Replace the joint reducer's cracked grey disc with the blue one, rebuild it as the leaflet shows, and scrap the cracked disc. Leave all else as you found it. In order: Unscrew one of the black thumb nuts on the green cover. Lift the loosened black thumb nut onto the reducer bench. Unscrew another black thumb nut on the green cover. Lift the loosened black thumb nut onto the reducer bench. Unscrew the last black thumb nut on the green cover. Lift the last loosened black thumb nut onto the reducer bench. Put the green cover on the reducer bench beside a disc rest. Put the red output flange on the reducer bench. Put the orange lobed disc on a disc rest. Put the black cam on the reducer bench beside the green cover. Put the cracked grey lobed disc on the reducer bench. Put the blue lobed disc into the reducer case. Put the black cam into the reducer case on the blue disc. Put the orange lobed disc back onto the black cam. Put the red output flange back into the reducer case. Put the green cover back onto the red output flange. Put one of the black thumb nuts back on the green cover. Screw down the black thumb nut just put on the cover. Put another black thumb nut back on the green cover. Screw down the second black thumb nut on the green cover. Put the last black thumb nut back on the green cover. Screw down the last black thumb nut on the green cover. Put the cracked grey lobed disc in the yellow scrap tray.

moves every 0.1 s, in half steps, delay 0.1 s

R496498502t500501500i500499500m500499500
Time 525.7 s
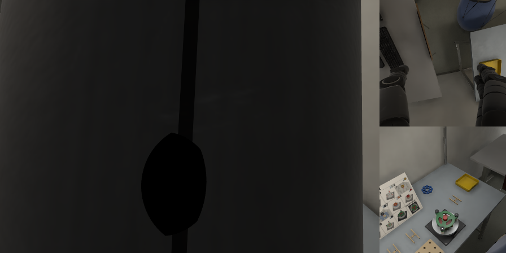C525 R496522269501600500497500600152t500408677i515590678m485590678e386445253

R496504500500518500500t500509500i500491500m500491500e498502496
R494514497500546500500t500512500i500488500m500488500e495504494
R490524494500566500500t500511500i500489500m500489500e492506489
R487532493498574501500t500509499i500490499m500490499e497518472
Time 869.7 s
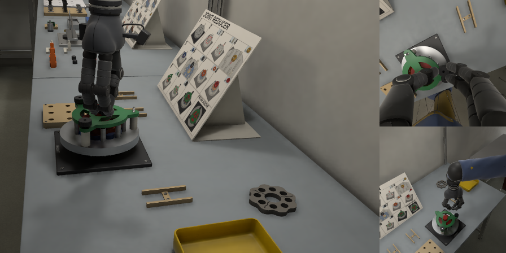C525 R462575442500600499498499400015t500479676i515517678m485517678e389463365

R528498571503420501500e552498543
R528498567502426499500e557510536
R523502558504436498500e556518525
R518508543503450501500e537508524
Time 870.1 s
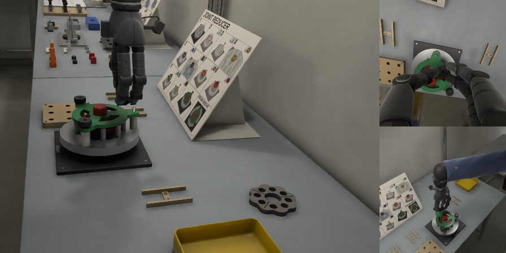C525 R469575458501600499554499416015t500479676i515517678m485517678e401464374

R508510525502472499500e522504516
R502508512
R497504504502500499500
R497504499502500499500
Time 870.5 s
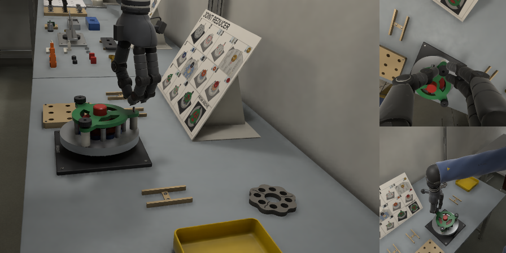C525 R471577463500600500568500427015t500479676i515517678m485517678e404464377

hold
hold
hold
hold
hold
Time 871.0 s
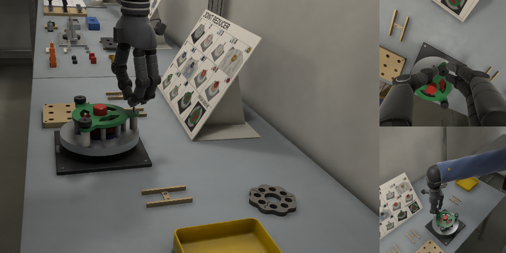C525 R471578463501600501568500427015t500479676i515517678m485517678e404464376

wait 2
R498500501
R499502498
R499506498
R497508499
R496508502
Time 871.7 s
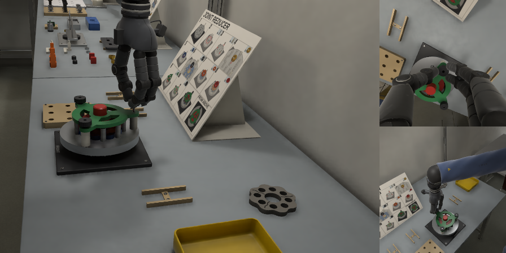C525 R471580462501600501568500427015t500479676i515517678m485517678e405465376

R496508502
R497506499
R497502499500506500500
R498500501500540500500
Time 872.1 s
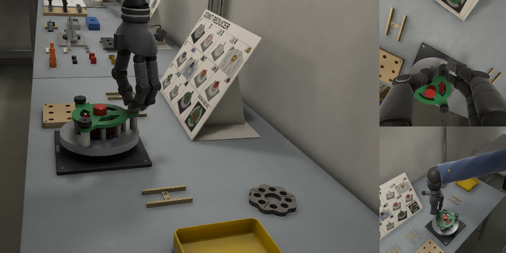C525 R471581462501600501568500427015t500479676i515517678m485517678e406466376

R499502503500576500500
R499502503500592500500
R499500503500596500500
R501500502500596500500
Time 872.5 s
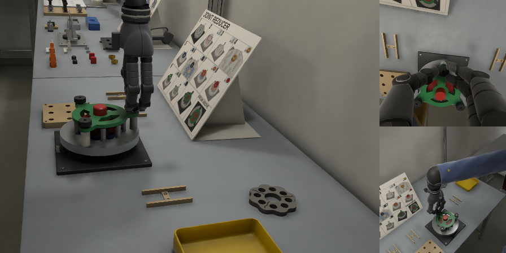C525 R471582463501600501519501402015t500480676i515517678m485517678e408469374

R500500500498596501500
R500500500498596501500e520526490
R500500500500596500500
R502500499500596500500
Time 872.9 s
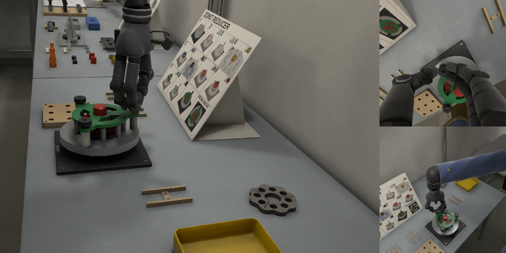C525 R472582463500600501449501414015t500480676i515517678m485517678e411473372

R501500497500596500500
R499500498499596498500
R499500498499596498500
R501500497500596500500
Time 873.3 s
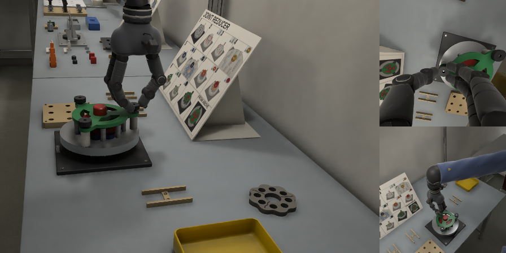C525 R472582462501600501405501470015t500480676i515517678m485518678e413476370

R499500498500596500500e516526487
R499500498500592500500
R498500496500590500500t500507498i500491496m500493497e500500500
R496500497500590500500e491486505
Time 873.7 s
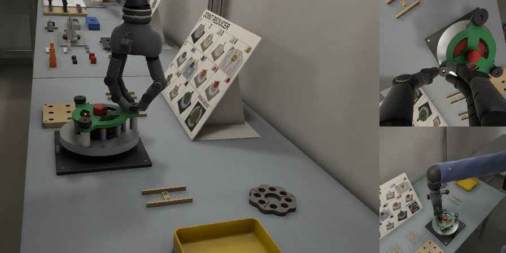C525 R472582462501600501408500539015t500480676i515518679m485518678e414478369

R496500497500594500500
R498500496500594500500
R496500497500596500500
R496498497500596500500e504510495
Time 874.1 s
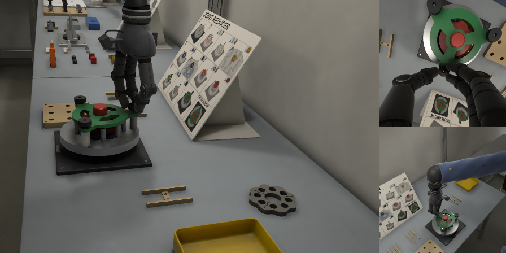C525 R472582462501600501455500589015t500480676i515518678m485518678e414479368

R495500498500594500500e491488505
R495500498500590500500
R496498500500590500500
R496500500500592500500
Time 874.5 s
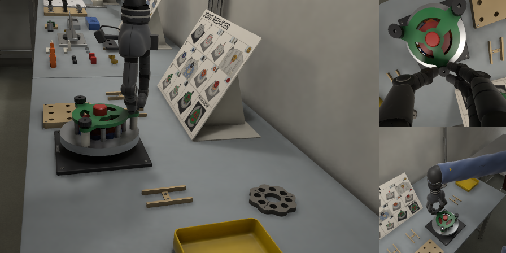C525 R471582462501600501523499597015t500480676i515518678m485518678e413478369

R496498500500594500500
R496498500500592500500e504510495
R496500500500590500500e492486506
R496498502500592500500
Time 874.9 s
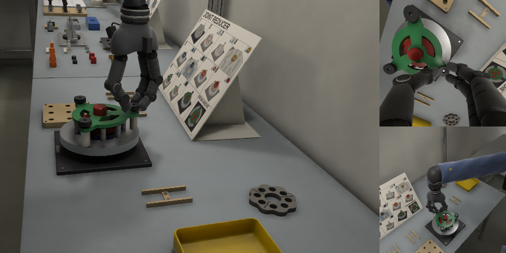C525 R471582462501600500580499560015t500480676i515518678m485518677e413477369

R496498502500594500500
R496500500500572500500t500504499i500495499m500496499e503510494
R496498500500532500500t500501500i500500501m500499500e494494501
Rt500499500i500502500m500502500
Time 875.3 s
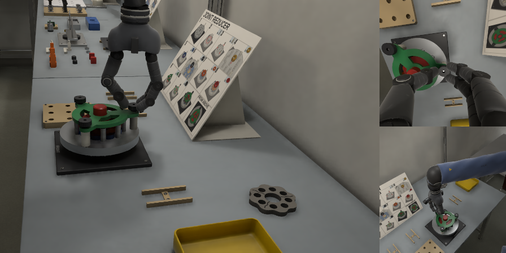C525 R471582462501600500600499506016t500480676i515518678m485518678e413477370

Rt500497500i500503500m500503500
Rt500496499i500503499m500503499
Rt500497500
Rt500499500m500502500
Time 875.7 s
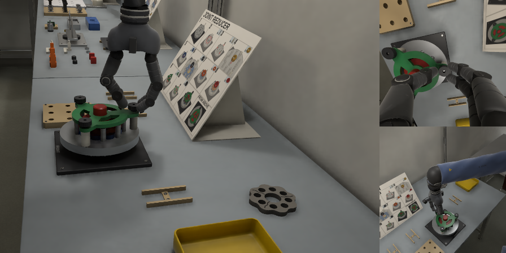C525 R471582462500600500600500506022t500476676i515521678m485521677e413476370

R498498501500480500500i500501500
R499498498500442500500i500502500e493490504
R499498498500416500500t500499500m500501500
R497496499499408498500m500502500
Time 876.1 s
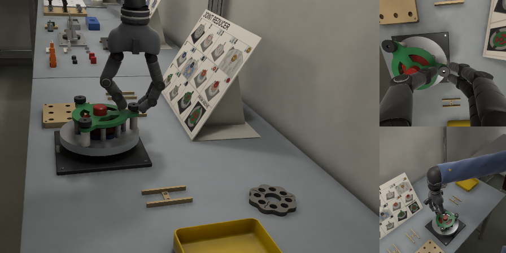C525 R471582462500600500594500534024t500476676i515523678m485522677e411474371

R499498498500406500500
R499498498500406500500
R500496500502408499500
R499496498500408500500
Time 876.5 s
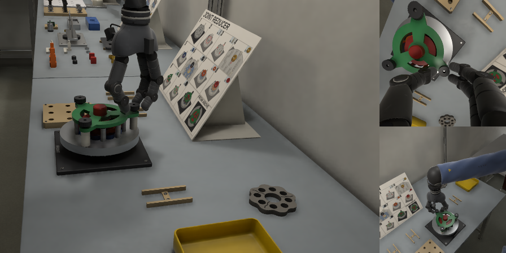C525 R471582461501600500548499587027t500475676i515524678m485524677e409471372

R500496500500406500500
R499496503500406500500
R498496501500408500500
R498496501502406499500
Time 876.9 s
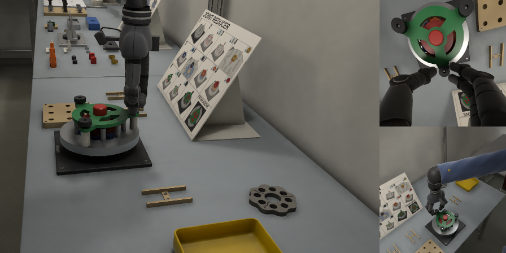C525 R472582461500600500479500598027t500475676i515524678m485524677e406467375

R500496500502406499500
R501498502499404498500
R499496503499404498500
R497496504500404500500e489480517
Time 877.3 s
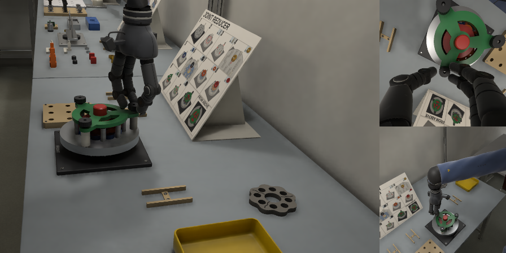C525 R472582462501600500419500559027t500475676i515524678m485524677e404463379

R496496502500404500500
R497498504500402500500
R497498504502402499500
R496496502502404499500
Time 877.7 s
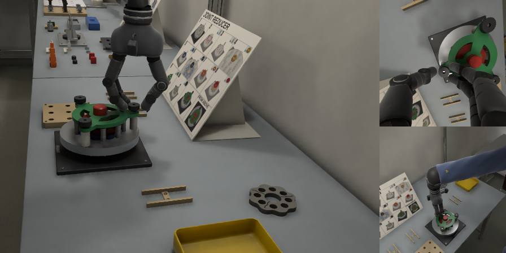C525 R472582462500600500401500488027t500475676i515524678m485524677e401458383

R496496502500404500500
R495496503500402500500e486478525
R495496503502404499500
R496496500502404499500
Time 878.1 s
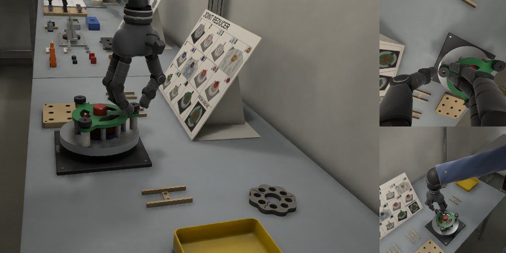C525 R472582463500600500435500424027t500475676i515524678m485524677e397453388

R496498500500404500500
R496498500500402500500
R495496503502404499500
R494496501502406499500
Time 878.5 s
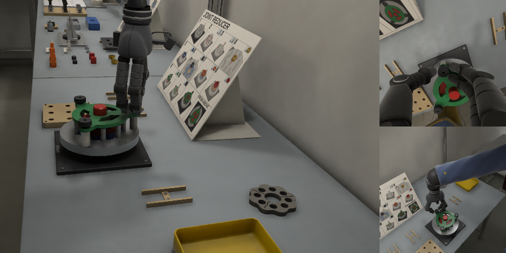C525 R472582463500600500504500400027t500475676i515524678m485524677e393448393

R495496498500406500500e494492510
R497496499500406500500t500504500i500496500m500496500e500498500
R497496499502408499500e503504494
R495496498500414500500i500496501m500496501e505504493
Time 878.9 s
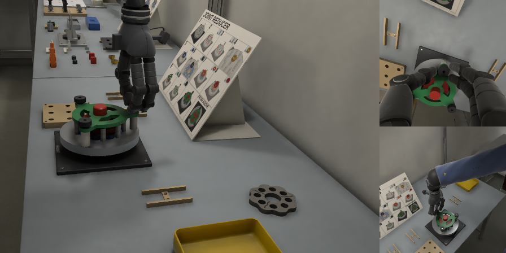C525 R471582463500600500569500428023t500477676i515522678m485523677e392447394

R496496500500450500500t500500501i500496500m500496500e510510488
R498498501500490500500t500498500i500499500m500496500e519522476
R498498501500530500500i500500499m500499500e529532465
R498496501500560500500t500504499i500496499m500498500
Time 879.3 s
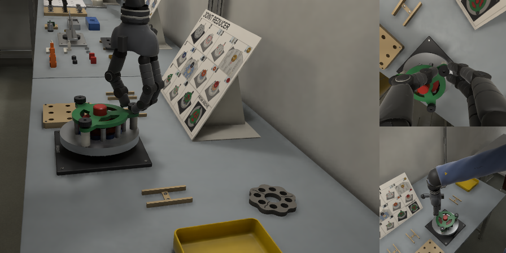C525 R471582463500600501586500448020t500477676i515520678m485519678e395450389

R499496503499576498500t500508498i500494498m500496498
R497496504499588498500t500511497i500491498m500493498
R499498503500594500500
R501498502500598500500i500492497
